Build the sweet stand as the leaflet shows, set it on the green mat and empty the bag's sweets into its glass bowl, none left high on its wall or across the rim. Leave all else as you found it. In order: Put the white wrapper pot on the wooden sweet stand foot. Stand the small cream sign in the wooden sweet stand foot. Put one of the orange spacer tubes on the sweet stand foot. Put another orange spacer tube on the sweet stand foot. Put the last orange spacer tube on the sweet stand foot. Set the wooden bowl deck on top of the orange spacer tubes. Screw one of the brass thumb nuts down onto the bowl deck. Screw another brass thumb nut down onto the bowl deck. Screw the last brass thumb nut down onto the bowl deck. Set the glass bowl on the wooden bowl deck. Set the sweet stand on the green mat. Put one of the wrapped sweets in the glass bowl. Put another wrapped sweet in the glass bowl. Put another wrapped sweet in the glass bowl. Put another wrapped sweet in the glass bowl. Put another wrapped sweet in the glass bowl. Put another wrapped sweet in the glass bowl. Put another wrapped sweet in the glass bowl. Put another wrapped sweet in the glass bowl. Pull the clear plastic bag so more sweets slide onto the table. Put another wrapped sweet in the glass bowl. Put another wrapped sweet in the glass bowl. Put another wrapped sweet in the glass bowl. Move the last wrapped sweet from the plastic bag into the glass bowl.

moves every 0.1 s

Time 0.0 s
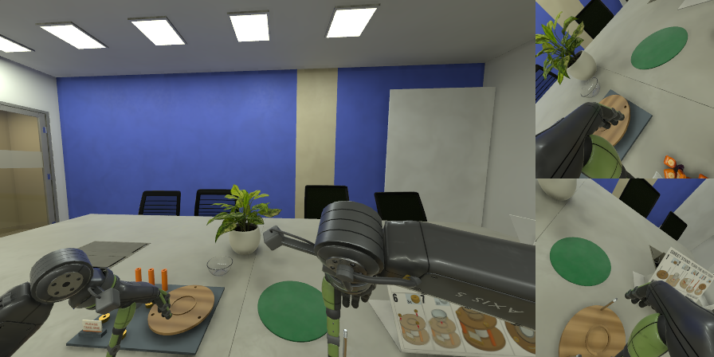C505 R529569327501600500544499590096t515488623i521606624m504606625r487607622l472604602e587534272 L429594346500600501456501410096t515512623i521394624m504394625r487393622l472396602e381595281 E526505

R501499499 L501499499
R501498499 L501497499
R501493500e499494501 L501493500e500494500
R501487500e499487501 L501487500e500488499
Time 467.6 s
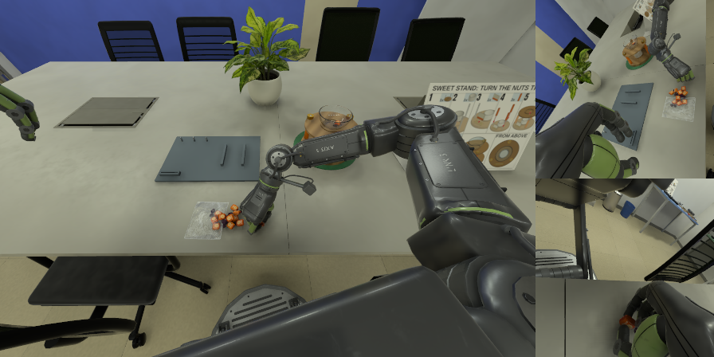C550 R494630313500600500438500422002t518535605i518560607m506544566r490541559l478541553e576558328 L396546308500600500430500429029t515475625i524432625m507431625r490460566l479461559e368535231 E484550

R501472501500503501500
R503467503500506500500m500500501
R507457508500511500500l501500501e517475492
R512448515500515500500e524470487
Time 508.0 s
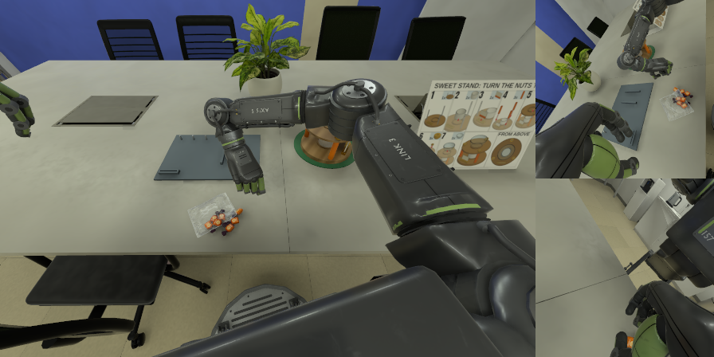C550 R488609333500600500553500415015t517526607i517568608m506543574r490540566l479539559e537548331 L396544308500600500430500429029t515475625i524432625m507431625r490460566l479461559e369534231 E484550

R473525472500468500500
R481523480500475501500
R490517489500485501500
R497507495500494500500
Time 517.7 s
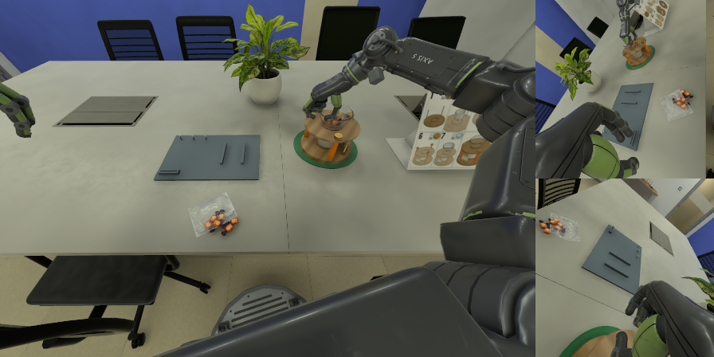C550 R538584379501600501401501511014t517526607i517568608m506543574r490540566l478539560e598539314 L396544308500600500430500429029t515475625i524432625m507431625r490460566l479461559e368534231 E484550

R455516454499461501500
R457516456499461501500
R458517457499461501500
R458517457499461500500e469504518
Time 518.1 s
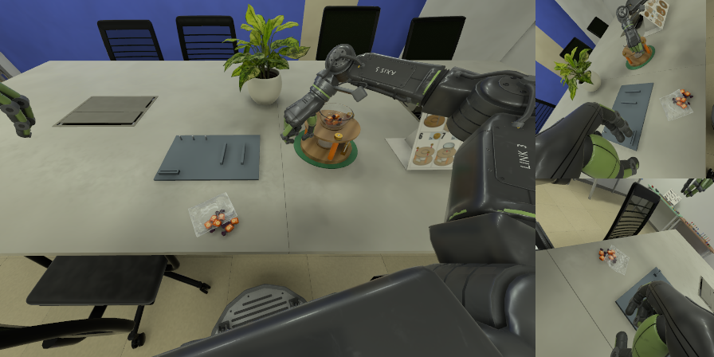C550 R519591360500600500411500454014t517526607i517568608m506543574r490540566l478539560e590542320 L396544308500600500430500429029t515475625i524432625m507431625r490460566l479461559e368534231 E484550

R459518457500461500500e465503518
R460518458500462501500e459505519
R459520457499461501500
R458521457499462501500
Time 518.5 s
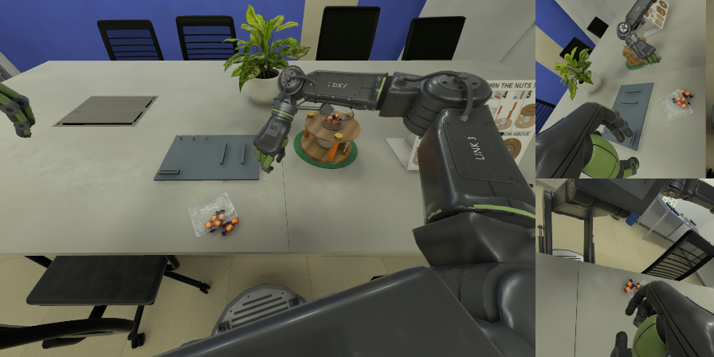C550 R501600342500600500451500413014t517526607i517568608m506543574r490540566l478539560e573544328 L396544308500600500430500429029t515475625i524432625m507431625r490460566l479461559e369534231 E484550

R458523457500462500500
R458524456500463500500
R460525458500467501500
R464526462500471501500
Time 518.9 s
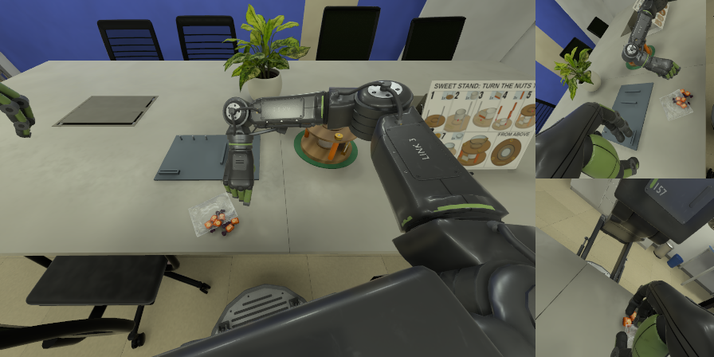C550 R483610324500600500503500400014t517526607i517568608m506543574r490540566l478539560e549549332 L396544308500600500430500429029t515475625i524432625m507431625r490460566l479461559e369534231 E484550

R473525470500477500500
R483522480500484500500
R491516489500490501500
R497507496
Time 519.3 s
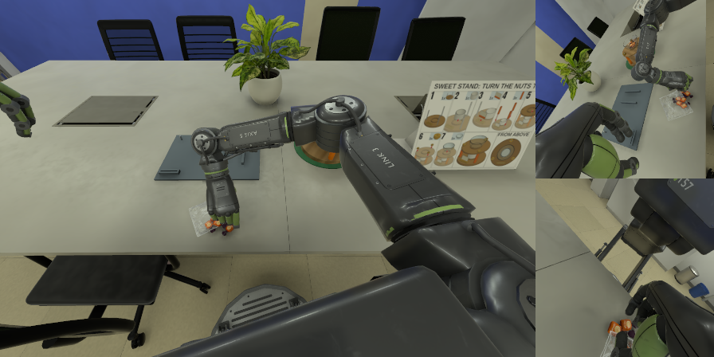C550 R474620314500600500530500404014t517526607i517568608m506543574r490540566l478539560e534555330 L396544308500600500430500429029t515475625i524432625m507431625r490460566l479461559e369534231 E484550

hold
hold
hold
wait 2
R502499500
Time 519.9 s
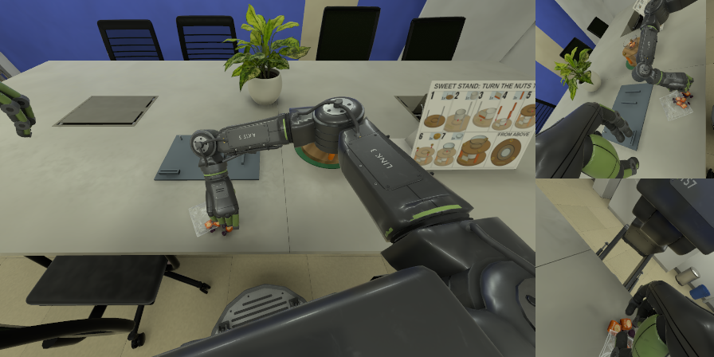C550 R474621314500600500530500405014t517526607i517568608m506543574r490540566l478539560e534555330 L396544308500600500430500429029t515475625i524432625m507431625r490460566l479461559e369534231 E484550

hold
hold
hold
R510506503t500497500i500502500
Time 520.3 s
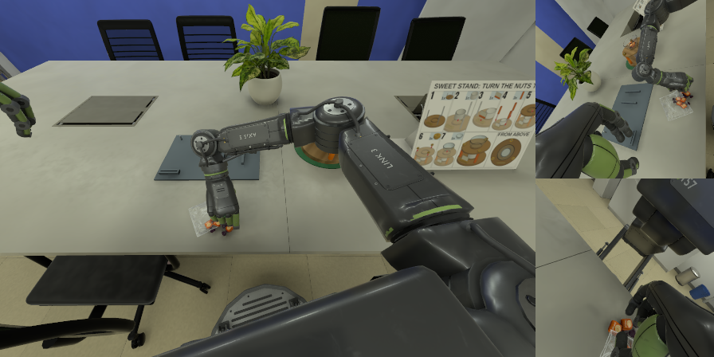C550 R474621315500600500530500405014t517526607i517568608m506543574r490540566l478539560e534555330 L396544308500600500430500429029t515475625i524432625m507431625r490460566l479461559e369534231 E484550

R518513506500499500500
R517519505i500502500
R509519502
R498513499
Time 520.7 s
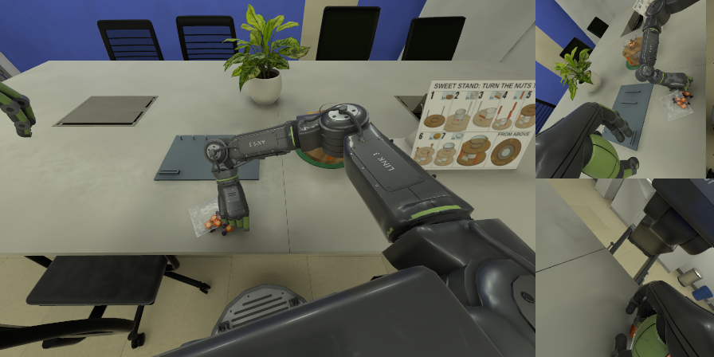C550 R479629316500600500531500405018t517524607i517570608m506543574r490540566l478539560e538559331 L396544308500600500430500429029t515475625i524432625m507431625r490460566l479461559e369534231 E484550

R490504496
R487499495
R489498495
R494499497
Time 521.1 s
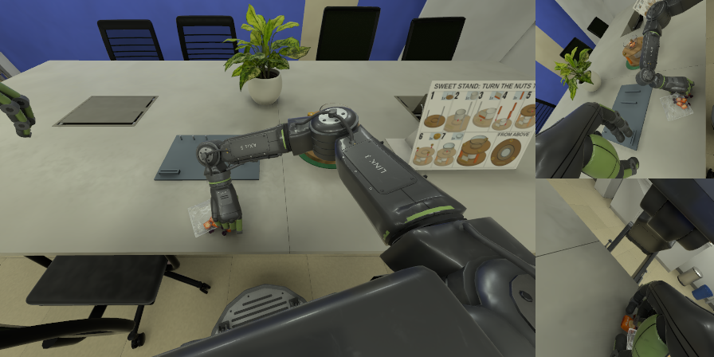C550 R474629315500600500531500405018t517524607i517570608m506543574r490540566l478539560e534560330 L396544308500600500430500429029t515475625i524432625m507431625r490460566l479461559e369534231 E484550

hold
hold
hold
R501499500500494500500t500505500i500495500
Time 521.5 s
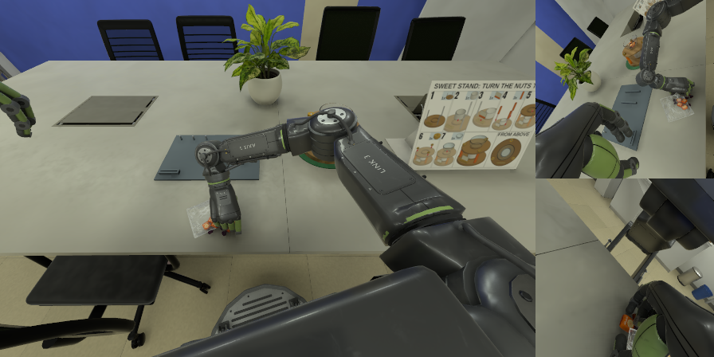C550 R474629315500600500532500405018t517524607i517570608m506543574r490540566l478539560e533560330 L396544308500600500430500429029t515475625i524432625m507431625r490460566l479461559e369534231 E484550

R500500501500488500500
R500500501500490500500i500495500
Rt500503500i500495500
Ri500495500
